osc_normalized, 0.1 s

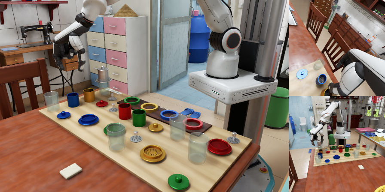R 767 -160 934, -1 1 -100, 76 -65 -1, 43, tips 22 22 176, 21 111 178, 9 62 105, -14 57 94, -31 55 85. Camera 902 832 1189, -41 -83 -38, -90 44 -1

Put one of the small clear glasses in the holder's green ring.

[0.128, 0.029, -0.051, 0.006, -0.005, -0.071, 0.36, 0.000, 0.000, 0.000, 0.000, 0.000, 0.000, 0.000, 0.000, 0.000, 0.000, 0.000, 0.000, 0.000, 0.000, 0.000]
